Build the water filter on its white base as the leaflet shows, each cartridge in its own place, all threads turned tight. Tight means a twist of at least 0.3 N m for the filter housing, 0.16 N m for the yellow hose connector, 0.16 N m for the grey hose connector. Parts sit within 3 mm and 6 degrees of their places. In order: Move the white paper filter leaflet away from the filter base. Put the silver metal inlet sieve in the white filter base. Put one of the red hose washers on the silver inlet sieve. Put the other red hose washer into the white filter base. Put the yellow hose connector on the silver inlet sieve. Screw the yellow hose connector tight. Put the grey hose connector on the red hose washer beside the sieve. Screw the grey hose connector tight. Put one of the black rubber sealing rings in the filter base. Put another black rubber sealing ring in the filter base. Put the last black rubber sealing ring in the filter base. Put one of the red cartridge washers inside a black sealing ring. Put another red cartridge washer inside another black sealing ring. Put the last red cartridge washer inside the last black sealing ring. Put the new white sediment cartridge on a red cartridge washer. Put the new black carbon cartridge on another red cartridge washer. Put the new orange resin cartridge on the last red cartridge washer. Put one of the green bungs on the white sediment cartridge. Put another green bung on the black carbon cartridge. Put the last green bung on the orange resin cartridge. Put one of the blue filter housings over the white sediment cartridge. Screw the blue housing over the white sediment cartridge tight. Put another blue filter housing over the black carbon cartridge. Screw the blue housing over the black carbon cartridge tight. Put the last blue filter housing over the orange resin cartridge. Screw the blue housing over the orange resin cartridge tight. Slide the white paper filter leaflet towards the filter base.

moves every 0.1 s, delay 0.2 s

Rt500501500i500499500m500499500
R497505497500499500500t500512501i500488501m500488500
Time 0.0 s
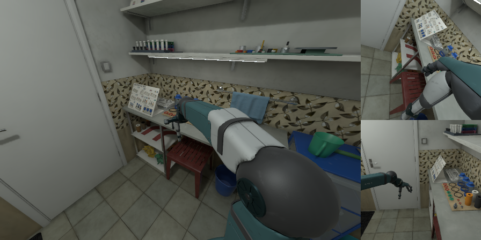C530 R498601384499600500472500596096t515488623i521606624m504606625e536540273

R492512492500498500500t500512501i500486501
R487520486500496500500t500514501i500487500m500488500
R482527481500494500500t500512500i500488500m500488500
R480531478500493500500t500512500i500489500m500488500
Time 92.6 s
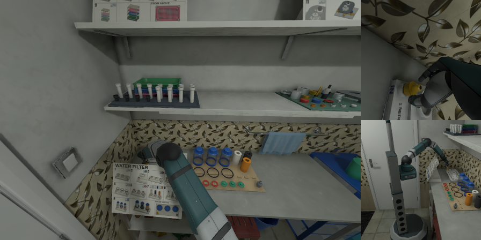C530 R434691415514595526417497556026t515518625i515575626m506543572e493587331

R501502502494508504500
R501503502493510505500
R501503502493512506500
R501504501493512507500
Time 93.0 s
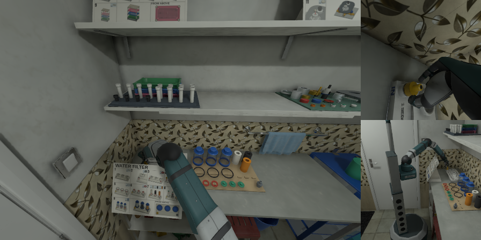C530 R434691415512597520422497563026t515518625i515575626m506543574e493588331

R501503501493512506500
R501503502493511505500
R501503502495508504500
R501503501496506503500
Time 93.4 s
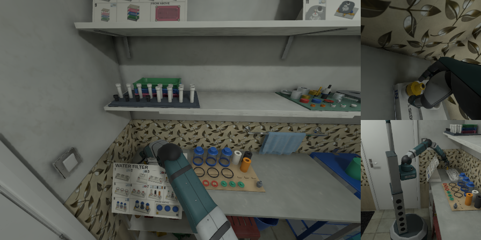C530 R434693415505600507435498576026t515518625i515575626m506543574e494590332

R501503500497504502500
R500504500498503502500
hold
hold
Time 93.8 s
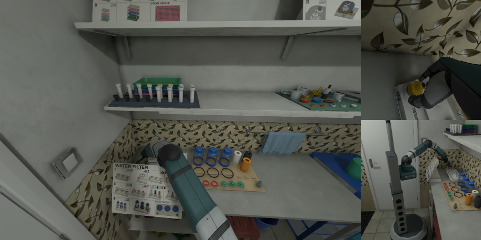C530 R434694415501600501443500582026t515518625i515575626m506543574e494591333

hold
Rt500506500i500495500
R500500500500500500500
Rt500505500i500495500
Rt500505500i500494500
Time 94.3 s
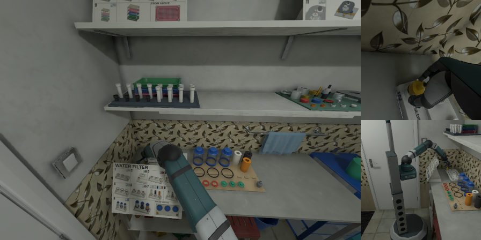C530 R434695415500600500444500583024t515520625i515574626m506543574e494592333

Rt500499500i500494500
Rt500502499i500498499
Rt501506498i501494498m500500498
R501500500t501508498m500500497
Rm500500497
Rt500506499i500494499m500500497
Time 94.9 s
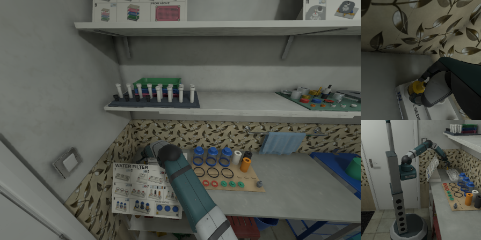C530 R434695415500600500444500583018t515523624i515569626m506543574e494592333

Rm500500497
Rm500500497
hold
Rm500500497
hold
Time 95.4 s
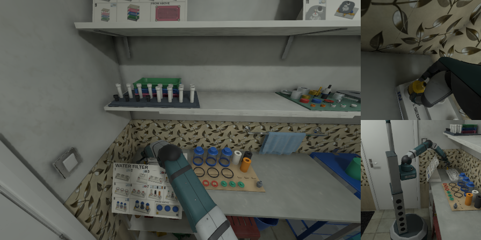C530 R434695415500600500444500583017t515524624i515569625m506543568e494592333

hold
Rm500501499
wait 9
R501499500
hold
hold
Rt500503499i500497499m500500501
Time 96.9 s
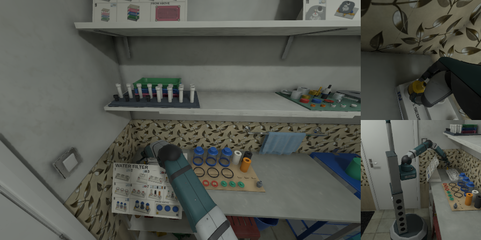C530 R434695415500600500444500583017t515525624i515569625m506544565e494592333

Rt500496500i500504500m500500502
Rt498495500i502505500m500500503
Rt492497500i508502500m500500503
Rt485503500i515497500m500500503
Rt482508500i516492500
Rt488509500i511492500
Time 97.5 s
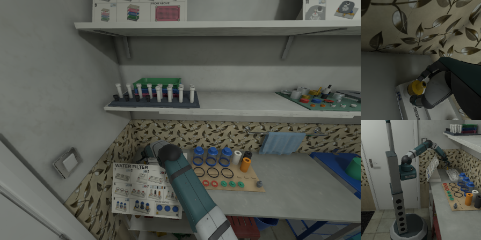C530 R434695415500600500444500583023t510521624i521573625m506544568e494592333

Rt497509500i503492500m500500501
Rt505509500i497491499
Rt507509499i494491498m500500501
Rt507505500i495494499m500500501
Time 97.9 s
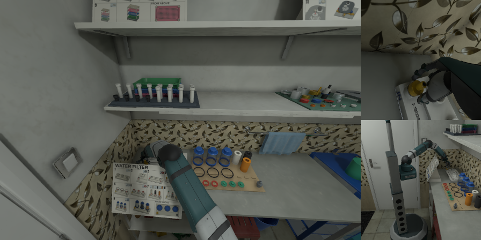C530 R434695415500600500444500583008t497531624i534563626m506544570e494592333

Rt507504500i495495499
Rt508503500i494496498m500500501
Rt510502499i493497498
Rt512502499i492497498
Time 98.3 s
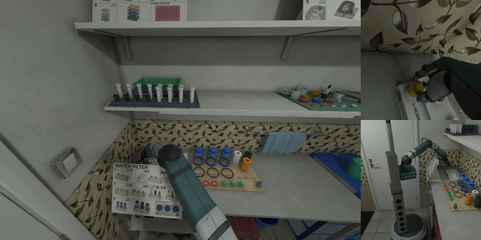C530 R434695415500600500444500583007t499531624i531562626m506544571e494592333

Rt513504499i492496498
Rt513505498i492495498
Rt512507498i493493498
hold
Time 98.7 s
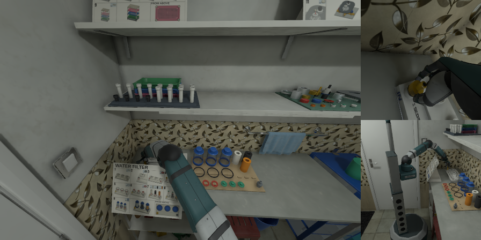C530 R434695415500600500444500583015t508526624i522568626m506544572e494592333

Rt505499500i497501500
Rt503496500i498504500
Rt502495500i499504500
Rt495497500i504503500
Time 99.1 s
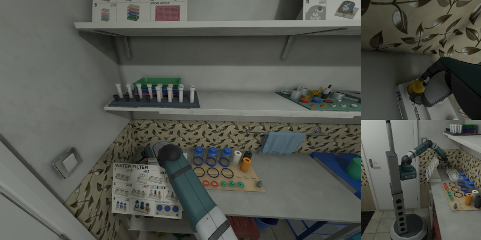C530 R434695415500600500444500583018t516524624i515570626m506544572e494592333

Rt486501500i512499500
Rt481506500i517494500
Rt483509500i515492500
Rt492509499i507491499
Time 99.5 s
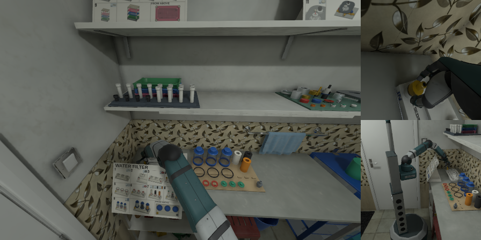C530 R434695415500600500444500583022t507521624i523572626m506544572e494592333

Rt501510500i499491499
Rt507510500i495491499
Rt508506500i495494499
Rt507504500
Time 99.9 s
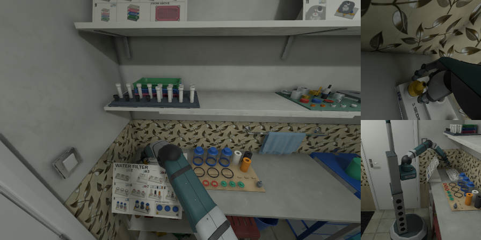C530 R434695415500600500444500583006t497532624i532562625m506544572e494592333

Rt508503499i495496498
Rt509502499i493497498
Rt511502499i492497498
R501500500t512503499i491496498
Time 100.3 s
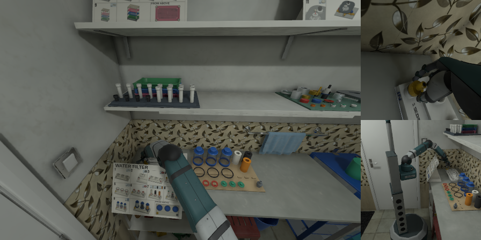C530 R434695415500600500444500583008t500531624i530563625m506544572e494592333

R501500500t513504499i492495498
Rt512506498i492494498
Rt510507498
Rt506500500i497500500
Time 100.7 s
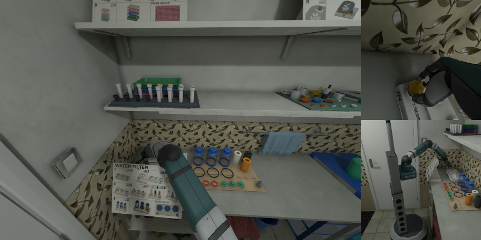C530 R434695415500600500444500583016t510525624i519568625m506544572e494592333

Rt504497500i499503500
Rt503496500i499505500
Rt498496500i501503500
Rt490499500i509501500
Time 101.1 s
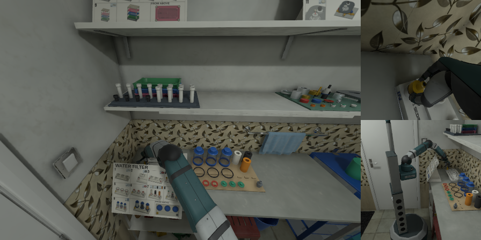C530 R434695415500600500444500583020t517523624i515571625m506544572e494592333

Rt482504500i516496500
Rt481508500i517492500
Rt488509500i510491500
Rt498510499i502491499
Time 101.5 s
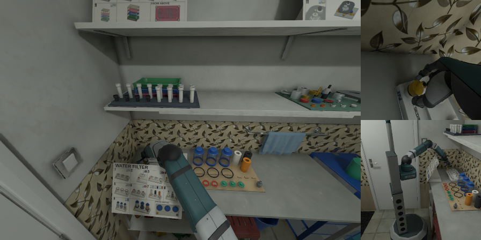C530 R434695415500600500444500583020t503522625i527571626m506544572e494592333

Rt505510499i496491498
Rt507509499i495491498
Rt506503500i495494499
Rt507502500i495496499
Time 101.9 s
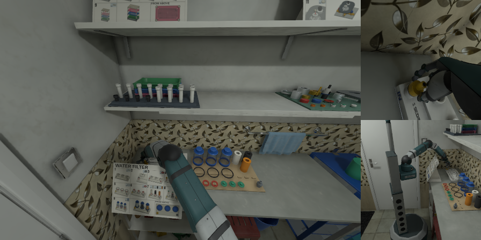C530 R434695415500600500444500583004t498534624i532562625m506544572e494592333

Rt509501500i494496498
Rt511501500i493497498
Rt512502499i492496498
Rt512503499i491496498
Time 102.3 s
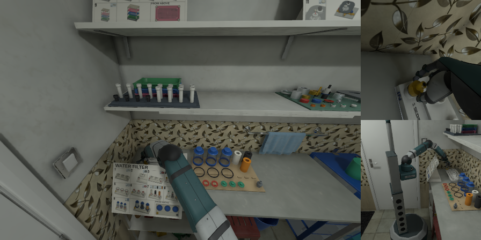C530 R434695415500600500444500583008t501531624i529564625m506544572e494592333

Rt512504498i491494498
Rt511506498i493493498
hold
Rt504498500i498501500
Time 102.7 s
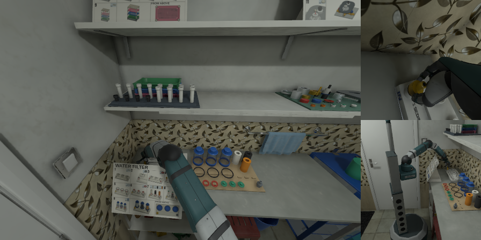C530 R434695415500600500444500583016t512525624i517569625m506544572e494592333

Rt503495500i499504500
Rt501495500i500504500
Rt494497500i506503500
Rt485502500i514498500
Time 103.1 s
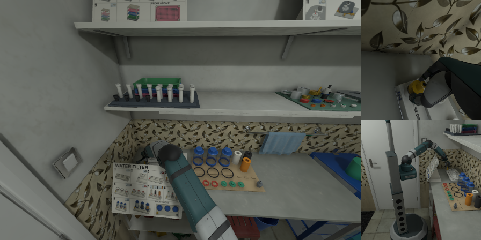C530 R434695415500600500444500583021t517522624i514571625m506544572e494592333

Rt481507500i518493500
Rt485510500i513491500
Rt494509500i505492500
Rt502510500i498491499
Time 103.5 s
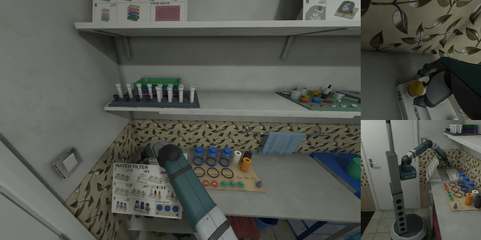C530 R434695415500600500444500583017t500524624i531569626m506544572e494592333

Rt507509499i495491498
Rt507505500i495494498
Rt507503500
R500500500t508503500i495496499
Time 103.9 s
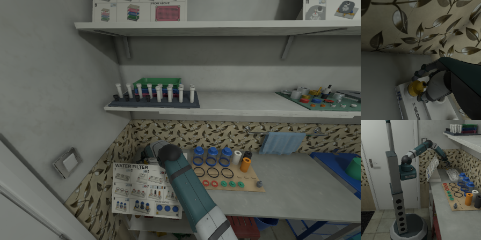C530 R434695415500600500445500583005t499533624i532561625m506544572e494592333

Rt509502499i493497498
Rt511502499i492497498
Rt512503499i491497498
Rt513505499i491495499
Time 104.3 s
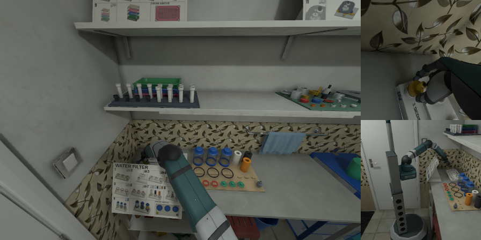C530 R434695415500600500444500583010t502529624i528565625m506544572e494592333

Rt512506498i492494498
Rt510507498i495493498
Rt505499500i497501500
Rt504497500i499504500
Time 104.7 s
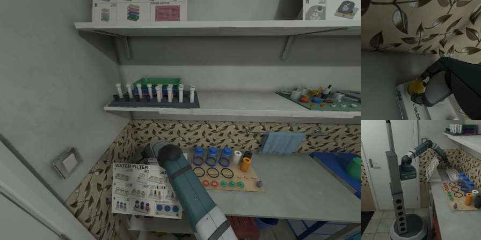C530 R434695415500600500444500583017t513525624i516569625m506544572e494592333

Rt502496500i499505500
Rt497497500i503503500
Rt488500500i510500500
Rt482505500i517494500
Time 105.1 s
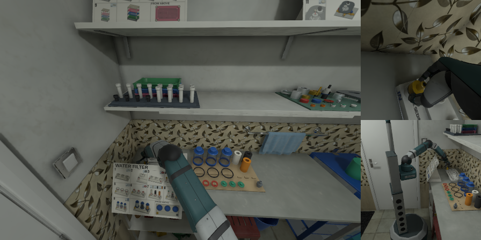C530 R434695415500600500444500583022t517521624i514573625m506544572e494592333

Rt482509500i516491500
Rt490509500i509491500
Rt500509499i501492499
Rt506510499i495491498
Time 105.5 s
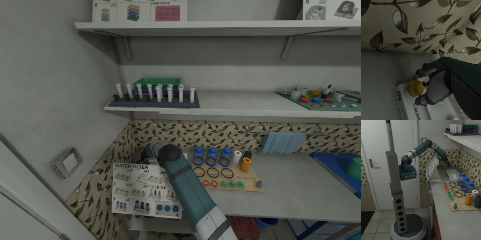C530 R434695415500600500444500583014t497526625i533567626m506544572e494592333

Rt507508499i495492498
Rt506503500i495495499
Rt507502500i495496499
Rt509502500i494497499
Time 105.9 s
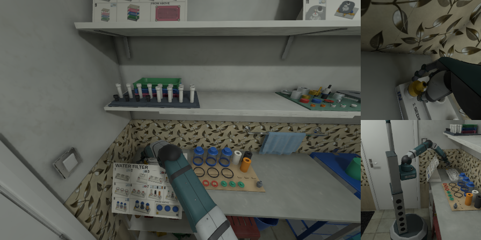C530 R434695415500600500444500583004t499533624i532561625m506544572e494592333

Rt510501499i493497498
Rt511502499i491497498
Rt512503499i491496498
Rt512505498i492494498
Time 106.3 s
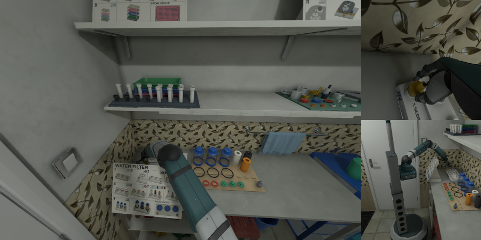C530 R434695415500600500444500583011t504529624i526566626m506544572e494592333

Rt510507498i494493498
Rt508508498
Rt504498500i498502500
Rt502495500i499505500
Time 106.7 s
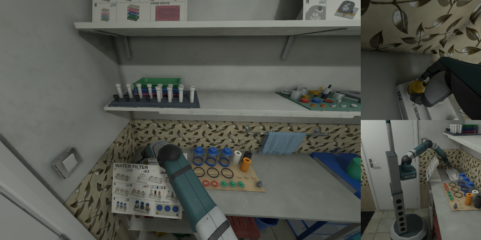C530 R434695415500600500444500583016t515525624i515569625m506544572e494592333

Rt499495500i500505500
Rt491498500i507502500
Rt484503500i515497500
Rt481508500i518492500
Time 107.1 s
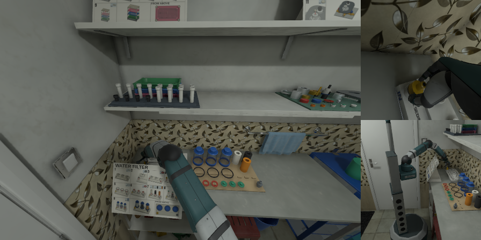C530 R434695415500600500444500583023t516520624i515573625m506544572e494592333

Rt487509500i512491500
Rt496509499i504491499
Rt504510500i497491499
Rt507509499i494491498
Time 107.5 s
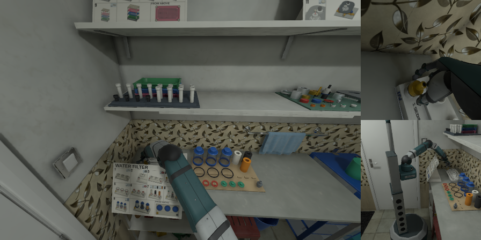C530 R434695415500600500444500583012t496527625i534565626m506544572e494592333

Rt507505500i495494499
Rt507503500i495496499
Rt508503500i494496499
Rt510502499i493497498
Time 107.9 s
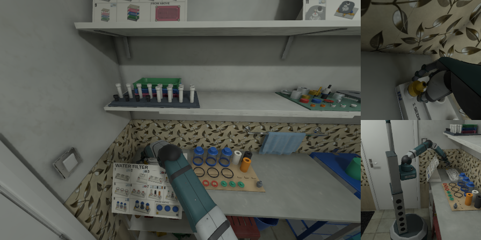C530 R434695415500600500444500583006t499532624i531562625m506544572e494592333

R501501500t511503499i492497498
Rt513504499i492496498
R501500500t513505498i492495498
Rt512506498i493493498
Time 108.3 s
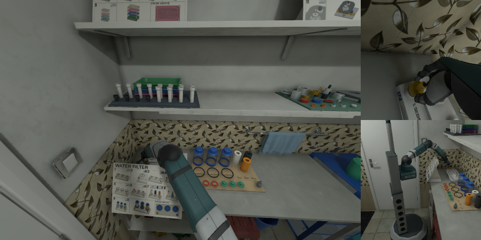C530 R434695415500600500444500583013t505527624i524567626m506544572e494592333

Rt510508498
Rt505499500i497501500
Rt503496500i499504500
Rt501495500i499504500
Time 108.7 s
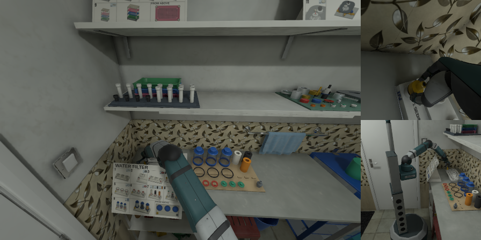C530 R434696415500600500444500583017t515525624i515569625m506544572e494592333

Rt495497500i504503500
Rt487501500i512499500
Rt481506500i517494500
Rt483509500i515491500
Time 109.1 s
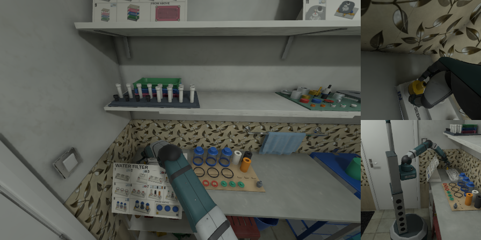C530 R434695415500600500444500583023t514520624i517573626m506544572e494592333

Rt492509500i507491500
Rt502510500i500491499
Rt507510499i495491498
Rt508506500
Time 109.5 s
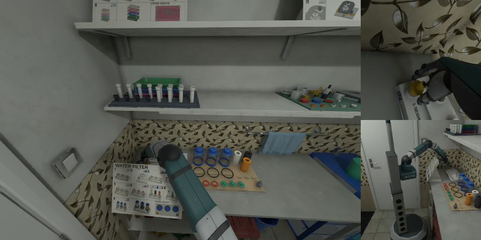C530 R434695415500600500444500583010t496529625i534564626m506544572e494592333

Ri495495499
Rt508503500i495496499
Rt509502499i493497498
Rt511502499i492497498
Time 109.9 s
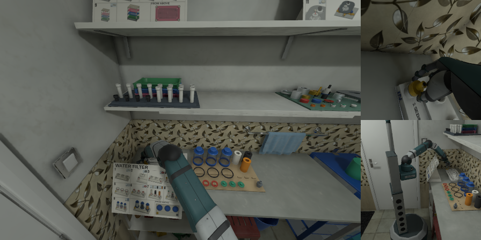C530 R434695415500600500444500583006t499532625i531562626m506544572e494592333

Rt512503499i491497498
Rt512504498i491495498
Rt511506498i492494498
Rt510507498
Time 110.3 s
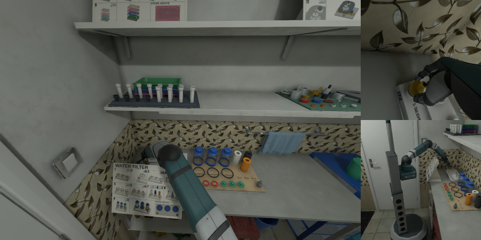C530 R434696415500600500444500583014t507526625i522567626m506544572e494592333

Rt506500500i497501500
Rt504497500i498503500
Rt503496500i499505500
Rt498496500i501503500
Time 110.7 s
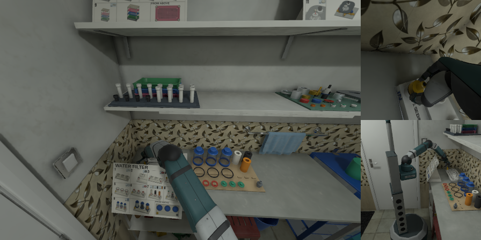C530 R434696415500600500444500583018t516524624i515570626m506544572e494592333

Rt489499500i509501500
Rt482504500i516496500
Rt481509500i517492500
Rt489509500i511491500
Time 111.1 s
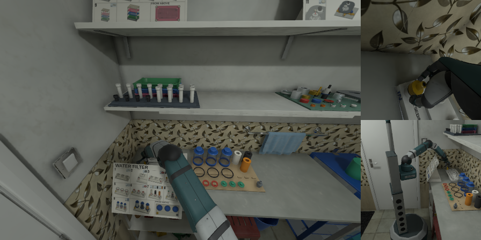C530 R434695415500600500444500583023t510521624i520573626m506544572e494592333

Rt498509499i502491499
Rt505510499i496491498
Rt507509499i494491498
Rt507504500i495494499
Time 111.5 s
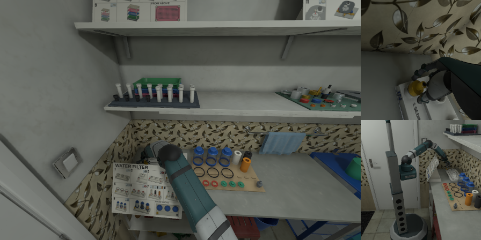C530 R434695415500600500444500583007t497531624i533562625m506544572e494592333

R500500500t507503500i495495499
Rt509502500i494496499
Rt511502499i493497498
Rt512503499i492497498
